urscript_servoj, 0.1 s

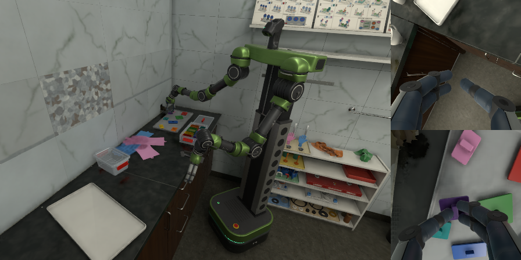R joints 70 43 47 31 -66 124, 359 -835 60, -2 1 -100, -94 35 2, 5, tips 0 -12 145, 12 10 147, -12 10 146. L joints 1 23 95 19 -109 64, 667 230 149, 47 28 -84, -34 -82 -47, 12, tips 0 15 145, 12 -14 147, -12 -14 146. Torso joints 688. Base. Camera 1040 962 866, -42 -78 -46, -89 45 6
servoj([1.2209, 0.7541, 0.8233, 0.5473, -1.1534, 2.1640]) # right
rq_move(245) # right
set_thumb([0.000, -0.012, 0.145]) # right
set_index([0.012, 0.010, 0.147]) # right
set_middle([-0.012, 0.010, 0.146]) # right
servoj([0.0124, 0.4060, 1.6590, 0.3362, -1.8956, 1.1150]) # left
rq_move(231) # left
set_thumb([0.000, 0.015, 0.145]) # left
set_index([0.012, -0.014, 0.147]) # left
set_middle([-0.012, -0.014, 0.146]) # left
set_torso([0.688])
set_base([0.000, 0.000, 0.0000])

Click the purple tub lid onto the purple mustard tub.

servoj([1.2220, 0.7156, 1.0022, 0.6016, -1.4004, 2.0371]) # right
rq_move(255) # right
set_thumb([0.000, -0.003, 0.141]) # right
set_index([0.012, 0.001, 0.143]) # right
set_middle([-0.012, 0.003, 0.143]) # right
set_thumb([0.000, 0.016, 0.145]) # left
set_base([0.000, 0.000, 0.0001])
